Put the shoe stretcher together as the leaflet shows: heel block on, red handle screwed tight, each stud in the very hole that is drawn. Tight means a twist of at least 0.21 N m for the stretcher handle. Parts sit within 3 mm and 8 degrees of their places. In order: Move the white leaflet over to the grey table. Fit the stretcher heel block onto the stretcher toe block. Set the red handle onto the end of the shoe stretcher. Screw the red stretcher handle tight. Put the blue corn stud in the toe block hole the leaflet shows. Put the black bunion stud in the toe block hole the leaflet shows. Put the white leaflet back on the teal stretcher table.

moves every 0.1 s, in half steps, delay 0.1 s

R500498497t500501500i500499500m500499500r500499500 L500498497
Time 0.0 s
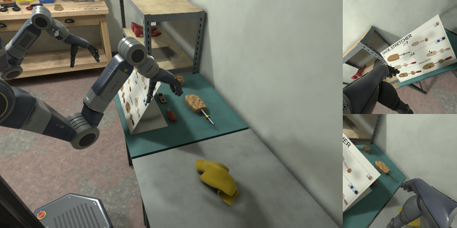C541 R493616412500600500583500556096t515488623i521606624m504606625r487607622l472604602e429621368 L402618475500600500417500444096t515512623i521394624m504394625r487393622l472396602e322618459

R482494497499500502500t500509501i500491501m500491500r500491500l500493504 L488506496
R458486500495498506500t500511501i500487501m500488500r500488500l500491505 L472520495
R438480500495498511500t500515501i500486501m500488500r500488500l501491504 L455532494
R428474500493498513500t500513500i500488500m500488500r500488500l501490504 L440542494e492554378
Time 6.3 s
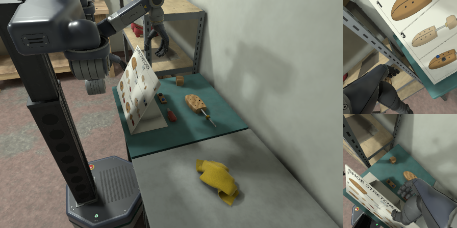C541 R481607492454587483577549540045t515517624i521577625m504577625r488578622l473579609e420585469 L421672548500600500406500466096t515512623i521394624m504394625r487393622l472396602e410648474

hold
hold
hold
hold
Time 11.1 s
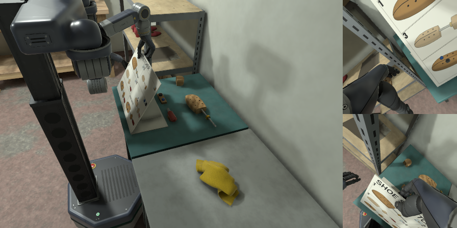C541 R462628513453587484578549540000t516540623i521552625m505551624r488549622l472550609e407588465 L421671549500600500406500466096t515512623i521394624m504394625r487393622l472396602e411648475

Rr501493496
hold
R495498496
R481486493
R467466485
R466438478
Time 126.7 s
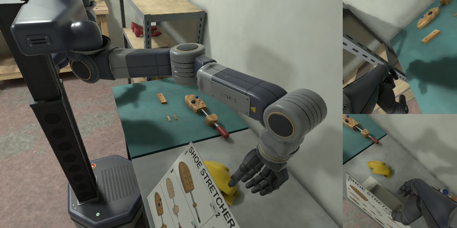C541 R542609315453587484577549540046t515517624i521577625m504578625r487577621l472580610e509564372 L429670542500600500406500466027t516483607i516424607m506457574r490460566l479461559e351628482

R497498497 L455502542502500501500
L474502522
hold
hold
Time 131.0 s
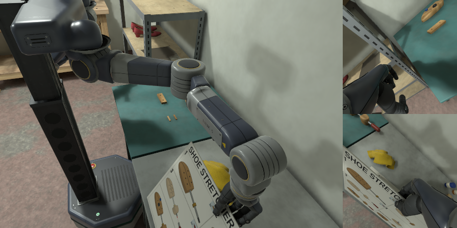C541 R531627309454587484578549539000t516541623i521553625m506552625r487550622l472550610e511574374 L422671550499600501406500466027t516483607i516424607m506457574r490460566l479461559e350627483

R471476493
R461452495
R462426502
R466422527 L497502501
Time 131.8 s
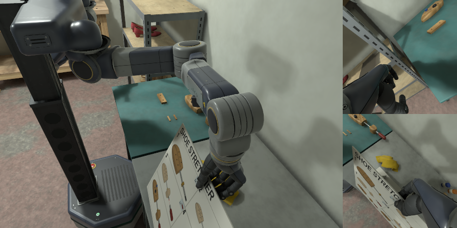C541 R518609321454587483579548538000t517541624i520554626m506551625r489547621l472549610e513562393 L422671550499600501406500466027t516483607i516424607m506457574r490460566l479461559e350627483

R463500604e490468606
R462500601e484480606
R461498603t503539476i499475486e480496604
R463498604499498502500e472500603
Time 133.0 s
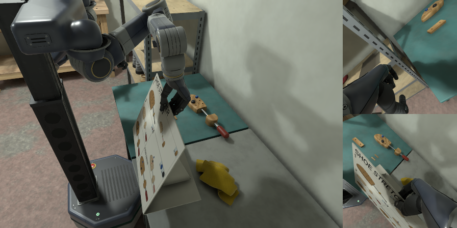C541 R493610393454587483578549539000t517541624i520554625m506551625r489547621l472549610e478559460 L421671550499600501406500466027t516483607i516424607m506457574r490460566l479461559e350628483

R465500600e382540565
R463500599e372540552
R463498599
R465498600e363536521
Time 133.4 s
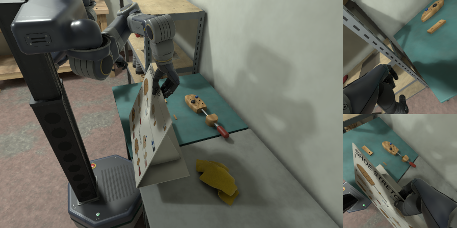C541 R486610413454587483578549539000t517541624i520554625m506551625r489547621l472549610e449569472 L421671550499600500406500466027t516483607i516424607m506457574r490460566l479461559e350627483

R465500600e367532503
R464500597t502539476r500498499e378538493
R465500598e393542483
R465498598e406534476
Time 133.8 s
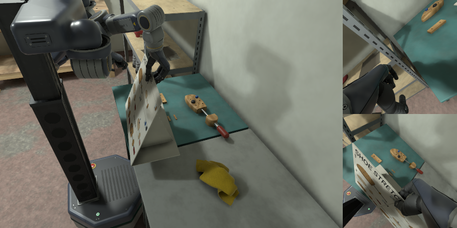C541 R478610439454587483578549539000t517541624i520554625m506551625r488547621l472549610e421578471 L421671550500600500406500466027t516483607i516424607m506457574r490460566l479461559e350628483

R465498598e420530473
R465498598e436524472
R465500598e446520474
R465500600e458512477
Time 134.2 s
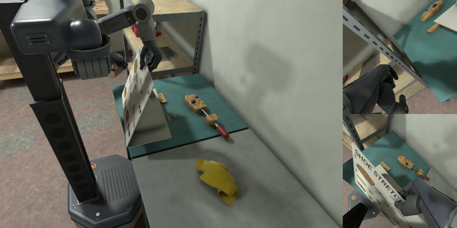C541 R471610458454587483578549539000t517541624i520554625m506551625r488547621l472549610e405584465 L421671550500600500406500466027t516483607i516424607m506457574r490460566l479461559e350628483

R467500599e471504482
R472514588e476498484
R479536569502500501500e478506485
R490552546e489522489
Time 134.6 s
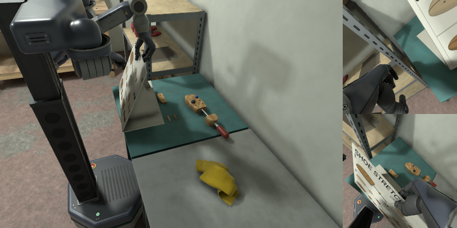C541 R463614481454587482578549539000t517541624i520554625m506551625r488547621l472549610e399585460 L421671550500600500406500466027t516483607i516424607m506457574r490460566l479461559e350627482

R503560525e496526494
R514552514
R522532511
R527520508
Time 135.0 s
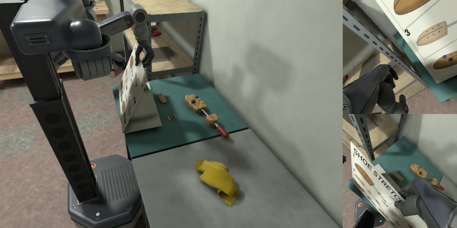C541 R465625486454587483578549539000t517541624i520553625m506551625r488548621l472549610e400590460 L421671550500600500406500466027t516483607i516424607m506457574r490460566l479461559e350628482

R528514507
R520508504t502539476i498476487r501495497
hold
hold
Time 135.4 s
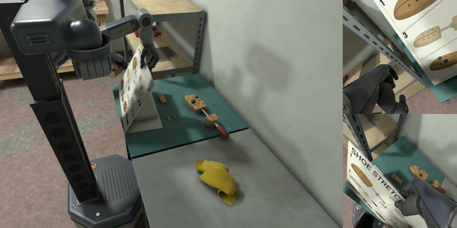C541 R469627487453587483578549539000t517541624i521553625m506551625r488548621l472549610e403591462 L421671550500600500406500466027t516483607i516424607m506457574r490460566l479461559e350628483

hold
R499502497t500521491i498488495m499493497r500498499
Rt499500500i499500500m500499500r500500501
Rt500499500i500502500m500502500r500502500l500502500
Rt500498500i501503500m501503500r500503500l500503500
Rt500497500i501504500m501504500r500505500l500505500
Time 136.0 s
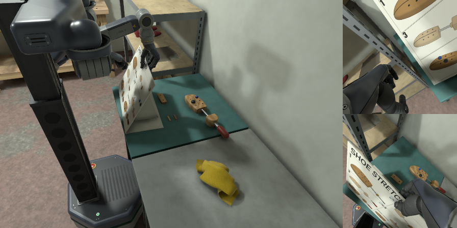C541 R469628487454587483578549539001t517538624i521555625m506553625r488550621l472551610e403591462 L421671550500600500406500466027t516483607i516424607m506457574r490460566l479461559e350628483

Rt500493500i500508500m500509500r500508500l500510500
Rt499483500i500515500m499517500r500519501l499521500
Rt499478500i500521500m498522500r500521500l500525500
Rt499483500i500516500m498516500l500517500
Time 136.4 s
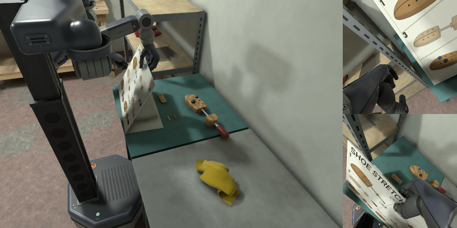C541 R469628487454587483578549539023t516528624i522566625m506565625r488563622l471566610e403591462 L421671550500600500406500466027t516483607i516424607m506457574r490460566l479461559e350628483

Rm498510500r500511499l501512499
Ri499503500r499507500
hold
hold
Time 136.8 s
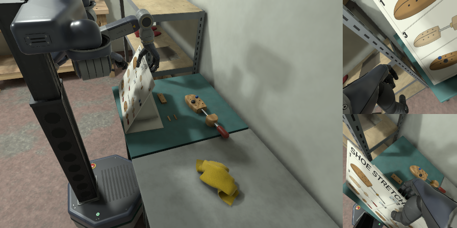C541 R469628487454587483578549539050t515514624i521579625m504579625r487579622l472582609e403591462 L421671550500600500406500466027t516483607i516424607m506457574r490460566l479461559e350628483

Rr500501500
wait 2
R508484501
R524456505
R537432504e536448527
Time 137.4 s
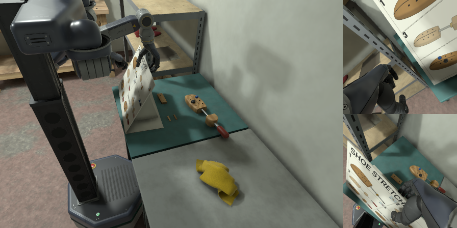C541 R471623488454587483578549539050t515514624i521579625m504579625r487580622l472582609e406589464 L421671550500600500406500466027t516483607i516424607m506457574r490460566l479461559e350628483

R547418495e543432528
R547426467e545444522
R541450428
R531472411e536498512
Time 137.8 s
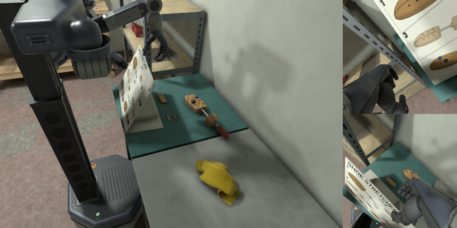C541 R482608481454587483578549539050t515514624i521579625m504579625r487580622l472582609e415577469 L421671550500600500406500466027t516483607i516424607m506457574r490460566l479461559e350627482

R521484420e529504509
R512492447e519498506
R505496476
hold
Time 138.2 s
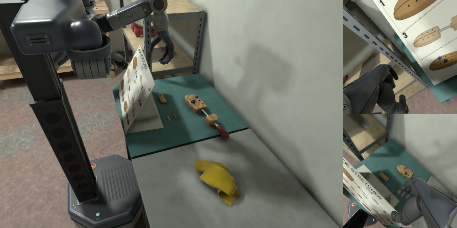C541 R485606469454587483578549539050t515514624i521579625m504579625r487580622l472582609e420578470 L421671550500600500406500466027t516483607i516424607m506457574r490460566l479461559e350628483

R498500499
hold
hold
hold
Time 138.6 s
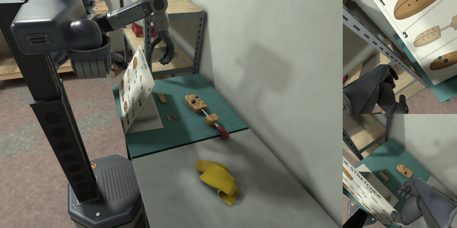C541 R485606469454587483578549539050t515514624i521579625m504579625r487580622l472582609e420578470 L421671550500600500406500466027t516483607i516424607m506457574r490460566l479461559e350628483

R502500494
hold
R501500496
hold
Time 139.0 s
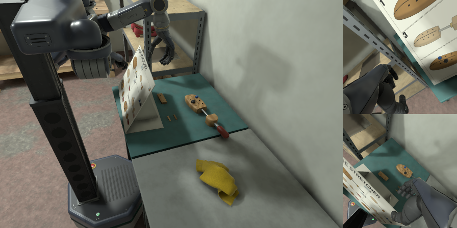C541 R485606469454587483578549539050t515514624i521579625m504579625r487580622l472582609e420578471 L421671550500600500406500466027t516483607i516424607m506457574r490460566l479461559e350628483

hold
hold
hold
hold
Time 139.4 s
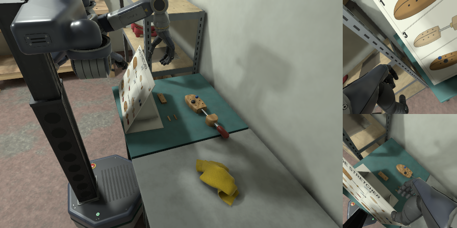C541 R485606469454587483578549539050t515514624i521579625m504579625r487580622l472582609e420578471 L421671550500600500406500466027t516483607i516424607m506457574r490460566l479461559e350628483

hold
hold
hold
hold
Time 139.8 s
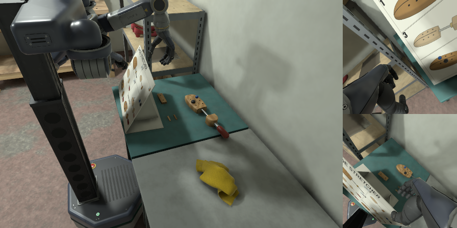C541 R485606469454587483578549539050t515514624i521579625m504579625r487580622l472582609e420578471 L421671550500600500406500466027t516483607i516424607m506457574r490460566l479461559e350628483

done
